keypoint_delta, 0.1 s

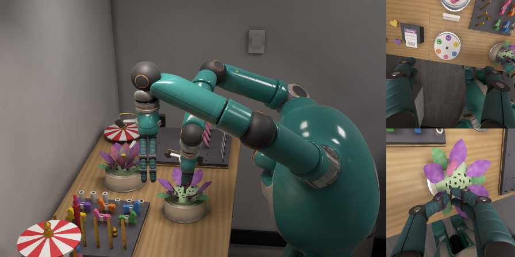R -40 992 1590, -10 93 37, 20 -34 92, 1, tips 0 -9 145, 12 8 146, -12 9 146. L -121 708 1228, 0 100 -1, 2 1 100, 126, tips 0 75 145, 12 -74 147, -12 -74 147. Base. Camera 1148, -1 45 89, 100 2 0

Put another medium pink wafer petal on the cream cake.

R493508497503498504500502495t500503499i500496498m500496498 L500500500 B500500500
